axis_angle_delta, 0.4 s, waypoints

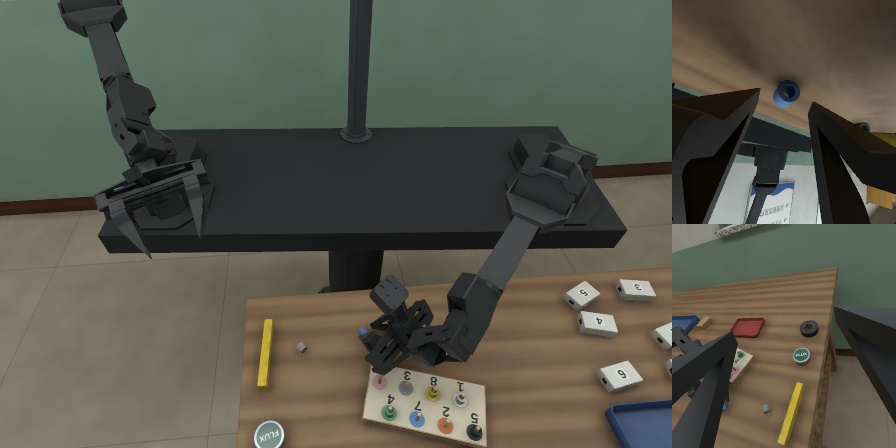R 430 -285 1107, 85 43 -29, 44 -90 -6, 66. L 417 -5 825, -47 -55 -69, 73 -68 5, 34. Camera 791 -69 1525, -68 1 -73, 1 100 0

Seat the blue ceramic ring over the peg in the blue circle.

right position: 0.0 0.0 0.0; rotation: 0.71 0.69 -0.14 0.1
left position: -0.1 -0.5 -0.5; rotation: -0.79 -0.61 -0.06 1.0; gripper: 0.4
